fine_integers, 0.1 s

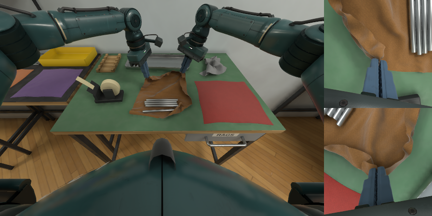R 600 -101 921, 0 25 -97, 64 75 19, 2. L 571 72 915, 1 -16 -99, -94 34 -7, 2. Base. Head 0 50. Camera 106 0 1226, 64 0 -77, 0 -100 0
60026,-10086,92109,-10280,-28500,-3636,160,57117,7215,91501,17440,-25019,2177,175,0,0,0,9,8719

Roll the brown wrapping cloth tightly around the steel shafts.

59844,-10106,92748,-9936,-28732,-3244,0,57318,8451,92285,15998,-26156,2033,521,-2,0,0,29,8717
